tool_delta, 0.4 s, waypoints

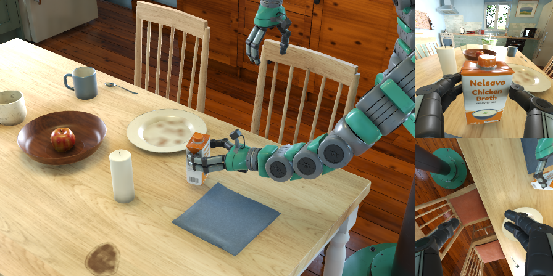R 169 715 1495, 0 100 1, -83 1 -55, 81, tips 0 -53 146, 12 44 147, -12 44 147. L -21 900 1279, -88 17 44, 45 0 89, 67, tips 0 45 146, 12 -40 147, -12 -40 147. Camera 1011, 0 56 83, 100 0 0

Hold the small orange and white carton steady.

R519561522500501590474t500514500i500488500m500488500 L500528487499500500485t500482498i500516498m500515498
